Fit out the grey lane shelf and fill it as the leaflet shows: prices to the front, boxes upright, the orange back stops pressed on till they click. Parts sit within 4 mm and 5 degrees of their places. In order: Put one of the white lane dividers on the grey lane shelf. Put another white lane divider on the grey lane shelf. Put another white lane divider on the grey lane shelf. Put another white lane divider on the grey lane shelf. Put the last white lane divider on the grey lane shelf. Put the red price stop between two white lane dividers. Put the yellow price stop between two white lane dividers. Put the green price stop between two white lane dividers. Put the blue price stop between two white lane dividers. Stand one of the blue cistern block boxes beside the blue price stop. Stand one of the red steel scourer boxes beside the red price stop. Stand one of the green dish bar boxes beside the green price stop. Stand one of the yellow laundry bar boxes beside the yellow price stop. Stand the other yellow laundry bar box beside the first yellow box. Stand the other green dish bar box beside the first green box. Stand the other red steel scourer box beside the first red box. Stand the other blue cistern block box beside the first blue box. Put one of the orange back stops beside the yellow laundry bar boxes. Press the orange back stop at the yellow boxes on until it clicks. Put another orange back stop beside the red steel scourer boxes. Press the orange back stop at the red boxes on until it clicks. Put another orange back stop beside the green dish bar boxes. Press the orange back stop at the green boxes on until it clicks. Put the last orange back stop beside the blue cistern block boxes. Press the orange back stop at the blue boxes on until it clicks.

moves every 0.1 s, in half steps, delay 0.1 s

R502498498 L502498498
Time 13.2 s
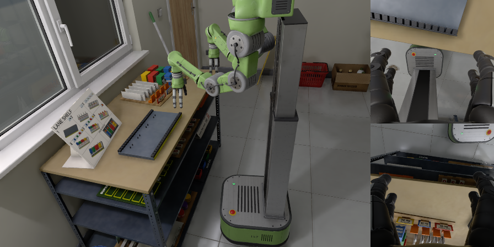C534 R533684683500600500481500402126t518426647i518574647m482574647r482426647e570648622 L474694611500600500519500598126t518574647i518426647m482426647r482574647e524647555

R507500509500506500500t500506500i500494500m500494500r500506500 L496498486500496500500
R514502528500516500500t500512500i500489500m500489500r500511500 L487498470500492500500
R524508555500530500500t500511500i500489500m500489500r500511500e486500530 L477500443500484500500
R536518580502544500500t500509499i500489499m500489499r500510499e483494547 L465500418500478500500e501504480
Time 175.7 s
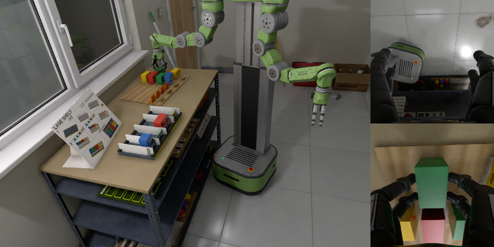C534 R428718793500600500589500455045t518470647i518531647m482531647r482470647e486647743 L657714564500600500461500408126t518574647i518426647m482426647r482574647e620672628

Rt500515495i500478493m500478493r500521493
Rt500517495i500477493m500477493r500523493
hold
Rt500515496
R502496498
R504496497
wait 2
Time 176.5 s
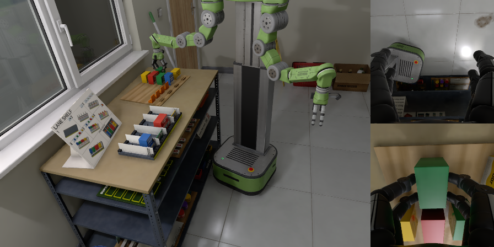C534 R428718793500600500589500455043t518471646i518529646m482529646r482471646e487647743 L657714564500600500461500408126t518574647i518426647m482426647r482574647e620672628

R502496498
hold
R502486500
R502466500
R502436500
R502404498
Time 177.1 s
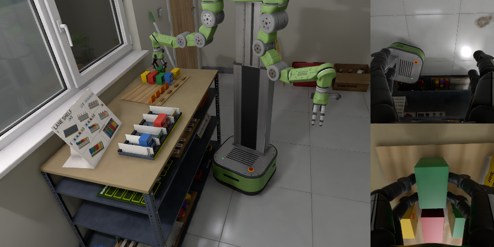C534 R428715793500600500589500455043t518471646i518529646m482529646r482471646e487647743 L657714564500600500461500408126t518574647i518426647m482426647r482574647e620672628

R503390481
R506396445500498500500
R506422406
R506452380
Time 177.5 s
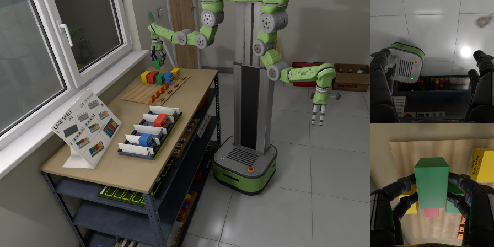C534 R429696788499600500590501455043t518471646i518529646m482529646r482471646e489641739 L657714564500600500461500408126t518574647i518426647m482426647r482574647e620672628

R506480366500498498500
R507492359
R507498359498498498500
R507498361
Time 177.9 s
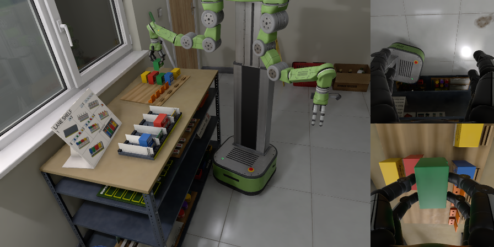C534 R430690762499600502590502456042t518471646i518529646m482529646r482471646e496645724 L657714564500600500461500408126t518574647i518426647m482426647r482574647e620672628

R508500363498496498500
R507498361
R507498361498498498500
R507498361498498498500
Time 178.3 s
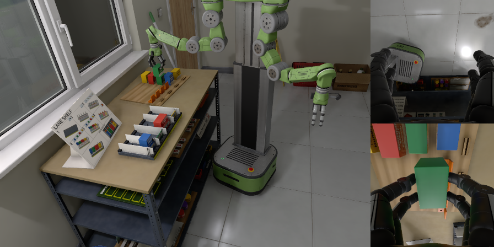C534 R432690734499600502591502458042t518471646i518529646m482529646r482471646e503648711 L657714564500600500461500408126t518574647i518426647m482426647r482574647e620672628

R510500363498498498500
R509500361498496498500
R507498361
R507498361
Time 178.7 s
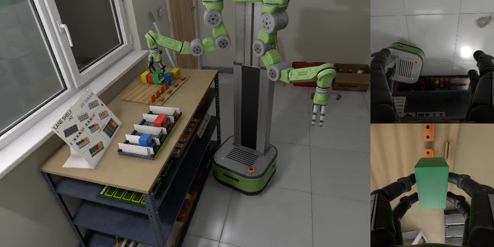C534 R433690705499600502591501460042t518471646i518529646m482529646r482471646e507650702 L657714564500600500461500408126t518574647i518426647m482426647r482574647e620672628

R507498361498498500500
R508498363
R508498363498496500500
R510498363e481494452 Le500502500
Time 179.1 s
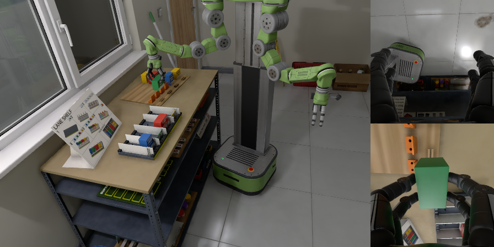C534 R435690677499600502592501461042t518471646i518529646m482529646r482471646e506651694 L657714564500600500461500408126t518574647i518426647m482426647r482574647e620672628

R508500367e480486450 Le500504500
R508504377496498501500e478492451
R507512400e481504456 Le500498500
R506518432498498500500e487510470
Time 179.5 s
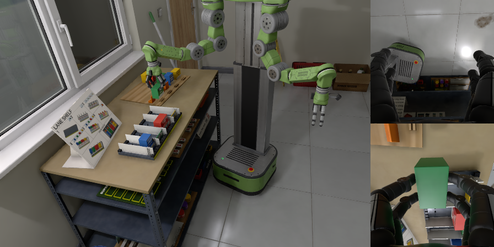C534 R436690650500600502593501462042t518471646i518529646m482529646r482471646e501650684 L658714564500600500461500408126t518574647i518426647m482426647r482574647e620673628

R503516465e493508483
R502508488
hold
R502498502
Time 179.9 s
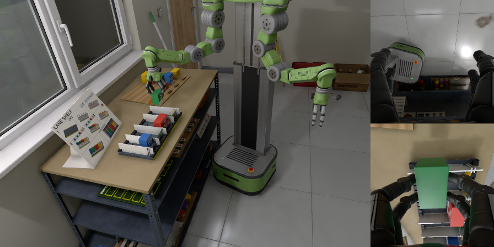C534 R437694640500600501593501463042t518471646i518529646m482529646r482471646e500651679 L657714564500600500461500408126t518574647i518426647m482426647r482574647e620673628

hold
B503501500
B513504500
B527509499
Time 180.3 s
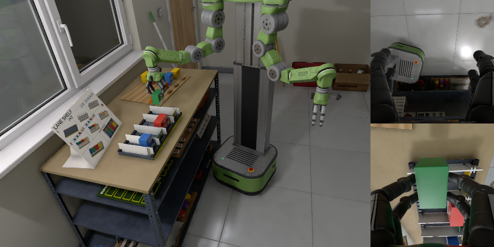C534 R437694640500600501593501463042t518471646i518529646m482529646r482471646e500651679 L657714564500600500461500408126t518574647i518426647m482426647r482574647e620673628

B538513499
B542515499
B540514499
B530510499
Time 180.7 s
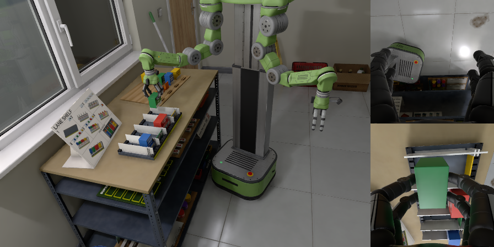C534 R432694627500600500593500463042t518471646i518529646m482529646r482471646e495651666 L652714550500600500461500408126t518574647i518426647m482426647r482574647e616673614

B515505499
hold
hold
hold
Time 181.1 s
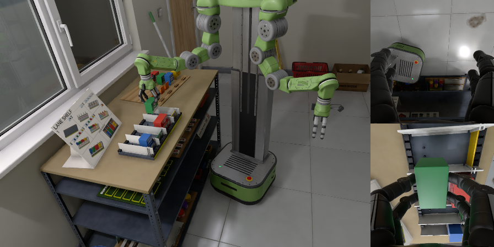C534 R429694617500600501593501463042t518471646i518529646m482529646r482471646e493651658 L649714541500600501460501408126t518574647i518426647m482426647r482574647e612673606

hold
hold
hold
hold
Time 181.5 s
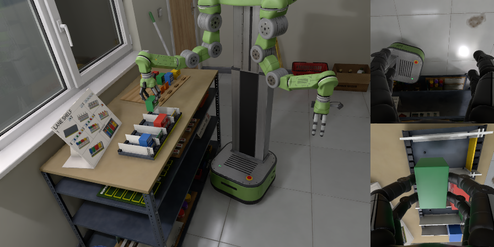C534 R429694619500600501593500463042t518471646i518529646m482529646r482471646e492651658 L649714543500600500460500408126t518574647i518426647m482426647r482574647e613673606

hold
hold
hold
R502486486
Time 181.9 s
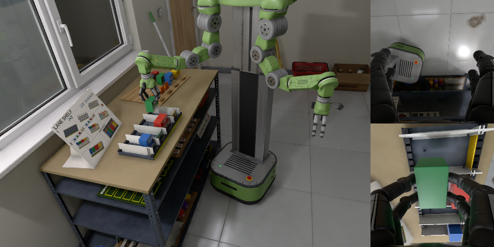C534 R429694619500600501593501463042t518471646i518529646m482529646r482471646e492651658 L650714542500600500461500408126t518574647i518426647m482426647r482574647e613673606

R501478465
R502476435
R507482410500498500500
R508486390
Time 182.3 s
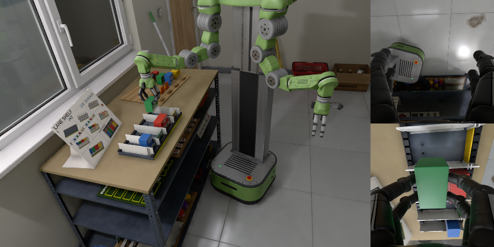C534 R429691612500600501593500463042t518471646i518529646m482529646r482471646e490649654 L649714542500600500460500408126t518574647i518426647m482426647r482574647e613673606

R508492379498498500500
R508498375
R508506377496498501500
R506524394
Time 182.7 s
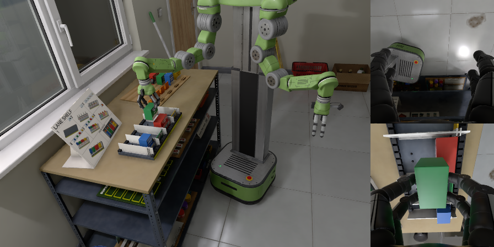C534 R431690588500600501593500464042t518471646i518529646m482529646r482471646e485644639 L649714542500600500461500408126t518574647i518426647m482426647r482574647e613673606

R506538418496498501500
R505542453
R503536479
R500522498
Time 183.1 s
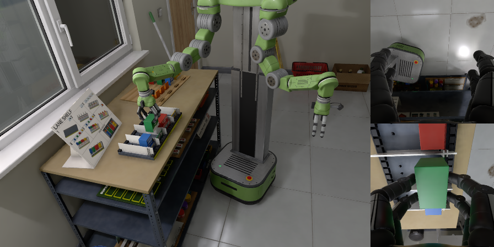C534 R432697569501600501594499466042t518471646i518529646m482529646r482471646e482642627 L649714542500600500461500408126t518574647i518426647m482426647r482574647e613673606

hold
hold
hold
hold
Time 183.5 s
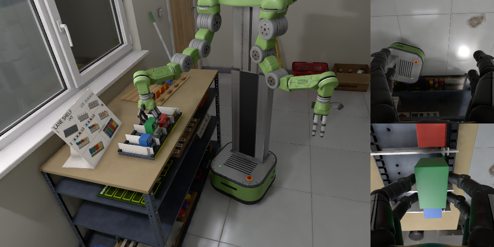C534 R432701569501600500594499466042t518471646i518529646m482529646r482471646e482643627 L649714542500600500461500408126t518574647i518426647m482426647r482574647e613673606

hold
R501498506
hold
R499498506
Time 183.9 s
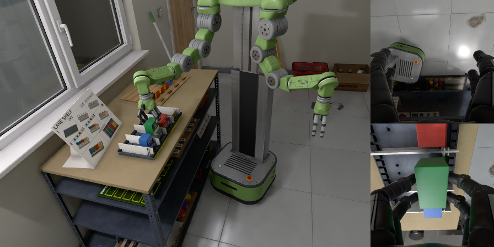C534 R432701569500600500594499466042t518471646i518529646m482529646r482471646e482643627 L649714542500600500461500408126t518574647i518426647m482426647r482574647e613673606

hold
hold
hold
R502508500500500502500
R502524498
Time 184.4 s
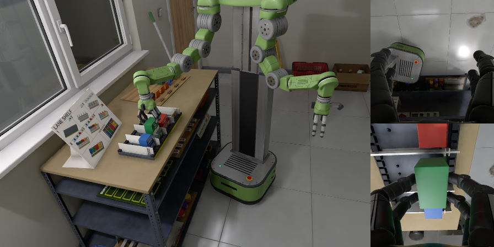C534 R432701569500600500594499466042t518471646i518529646m482529646r482471646e482644628 L649714542500600500461500408126t518574647i518426647m482426647r482574647e613673606

R502540498
R502546500
R503544504
R503534504
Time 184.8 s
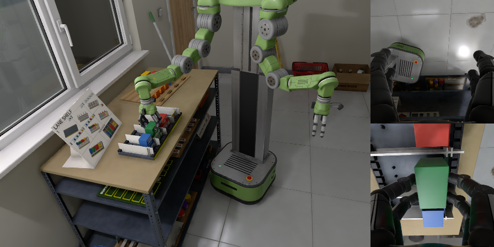C534 R432709568500600500594500465042t518471646i518529646m482529646r482471646e482646627 L649714542500600500461500408126t518574647i518426647m482426647r482574647e613673606

R500522502
R500514502
hold
R503500504
